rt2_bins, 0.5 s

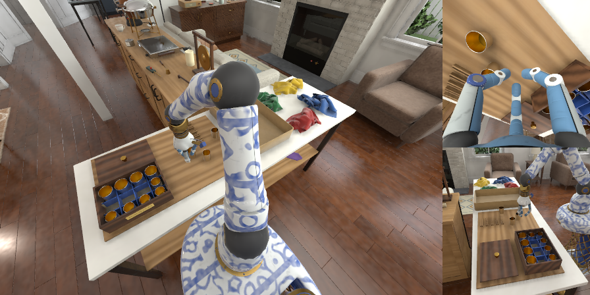R 488 -27 120, 1 -3 -100, -11 99 -3, 23, tips 0 -20 147, 17 10 146, -17 10 146. Base. Camera 4 108 756, 53 -35 -77, -55 -83 0

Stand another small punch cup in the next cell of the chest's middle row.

0 133 72 103 134 129 128 214 128 128 128 128 128 128 128 128 128 128 128 128
